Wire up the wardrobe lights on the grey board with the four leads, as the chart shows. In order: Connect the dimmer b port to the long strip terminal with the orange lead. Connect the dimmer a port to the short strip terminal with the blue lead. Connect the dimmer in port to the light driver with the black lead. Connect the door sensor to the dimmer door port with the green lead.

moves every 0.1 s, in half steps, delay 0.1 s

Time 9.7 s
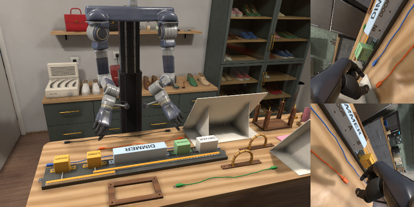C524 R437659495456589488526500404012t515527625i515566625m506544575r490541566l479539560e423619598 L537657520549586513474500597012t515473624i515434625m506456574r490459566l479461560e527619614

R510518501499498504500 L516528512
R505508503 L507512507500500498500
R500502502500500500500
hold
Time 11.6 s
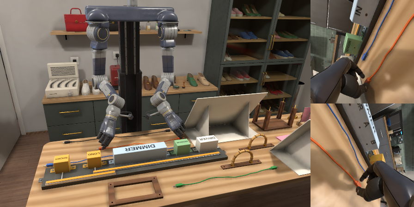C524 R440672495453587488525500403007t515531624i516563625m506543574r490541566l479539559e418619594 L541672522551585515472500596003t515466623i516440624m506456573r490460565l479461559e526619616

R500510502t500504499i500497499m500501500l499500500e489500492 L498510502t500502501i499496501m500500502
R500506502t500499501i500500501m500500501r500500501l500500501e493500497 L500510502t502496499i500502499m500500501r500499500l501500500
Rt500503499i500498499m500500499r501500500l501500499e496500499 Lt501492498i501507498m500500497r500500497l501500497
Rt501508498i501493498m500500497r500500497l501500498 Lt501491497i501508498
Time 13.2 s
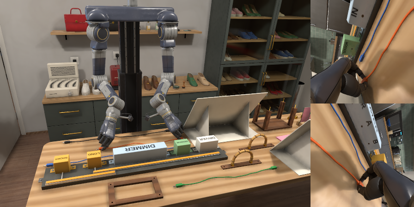C524 R440674495453587486527499404000t515537623i516559624m507545563r490541557l478541552e417619594 L539674521552585513475500597001t515464623i516442625m507455563r490458556l478459551e526619616

R490486489498476498500t501509497i502490497r499501499l500501499e549496531 L444474474498524500500t501494498i500505498
R486484486498470498500t500507498i501492498e531496520 L429470468498530500500t501496499i500504499
R486486484498464500500t501509497i501490497r500502499e509498507 L420468463498536500500
R483486480498462500500t502511497i502488496e495500497 L413468460498538500500t501495499i501506499m500500501
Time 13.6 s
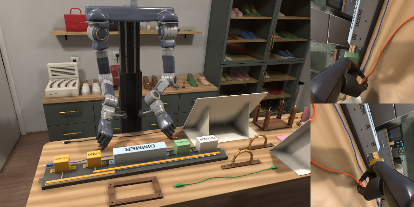C524 R438671491457587477546499411001t515536624i516559625m507545562r490542556l478542551e426619600 L526668514553585501495502600001t515464624i516441625m507455563r490457556l478458551e527619613

R483486478498462498500t502513496i502486495r500501500 L411468458498536500500t501493498i501507498
R483486480498462498500t502515495i503485494 L413468458498536500500t501494498i501506498r500500501
R485484480498462498500 L413470458498538500500
R487484480500462498500 L413470458498538502500t501492498i501507498
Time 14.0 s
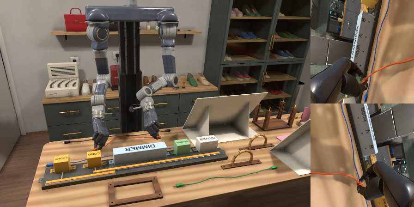C524 R434668486467587464569497428000t515536624i517558625m507545562r490543556l478542551e424619598 L506661504552584485524503597001t515465624i516441625m507455563r490457556l478458551e528618604

R485486480500462498500 L413470460498538502500t501491497i502509497m500500499r500500499
R485488480498462498500 L413474460498536502500t501489497i502511496e501480439
R485488482498462498500 L416478462498536502500t501488496i502513495
R490492489500462498500 L431490474498538502500t502486496i502514495
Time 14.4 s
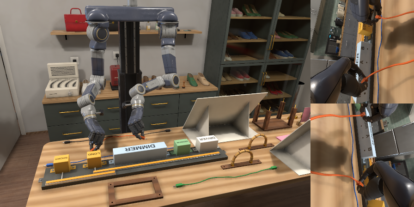C524 R431665480479587456587496450000t515536624i517558625m507545562r490543556l478542551e415619591 L486655494545584470550504587001t515464624i516442625m507455563r490457556l478458551e528614592

R496496499500462498500 L448504487498538502500t502485495
R501498504500462498500 L461514496498538502500i502515495
R503498504500462498500t503512496i501488496 L465518499498538502500i502515494
R503498504500462498500t502507498i499493498 L467520499498536502500
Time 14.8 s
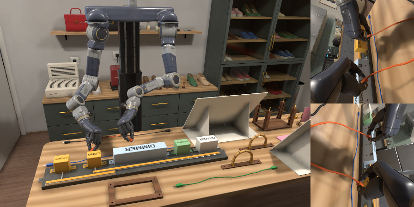C524 R431665479494587452597494478000t515536624i517558625m507545562r490543556l478542551e406618584 L474657490534584458573505568000t515464624i516442625m507455563r490457556l478458551e529612586

R500500502500462498500t502505498i499495498e456480460 L467520499498536502500
R502500500500464498500m500500501 L469520494499538504500
R502500498500464498500 L471520492501538504500
R505500493502468498500 L476518489500532502500
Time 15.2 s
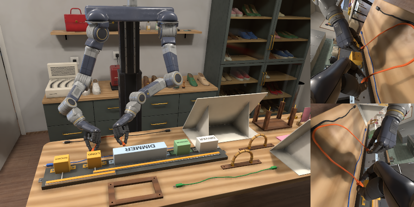C524 R432665479509587452600493506001t516535624i516559625m507545563r490543556l478542551e397614576 L466661488519584450589507545000t515464624i516442625m507455562r490457556l478458551e531609582

R504498489502472500500 L482516488498526502500
R504498489500480500500 L488512490500520502500
R505498491500488498500 L495506491500514502500e508466460
R504498497500494500500 L497500496t502487496i502512496
